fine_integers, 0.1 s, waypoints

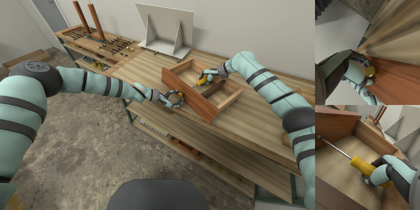R 643 -255 39, -13 18 -98, 83 56 -1, 0, tips 11 34 103, 16 43 103, 4 41 103. L 537 -106 60, 58 -81 -1, 69 50 52, 30, tips 10 -18 104, 20 -61 105, 5 -61 105. Base. Head 0 42. Camera 175 -1 464, 60 0 -80, 0 -100 0
64291,-25501,3859,-13752,-25960,-1476,0,1131,3406,10260,1628,4348,10327,381,4120,10280,53701,-10633,6044,10771,11628,-3129,2990,1043,-1843,10363,2023,-6056,10533,459,-6129,10547,0,0,0,-14,7325

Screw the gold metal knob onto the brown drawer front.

64272,-25523,3907,-13772,-25955,-1474,0,1559,4736,9755,1698,3427,10018,386,4058,10251,53643,-10659,6066,10739,11676,-3224,3297,1028,-1670,10366,2021,-6335,10535,459,-6272,10547,-42,17,11,17,7325
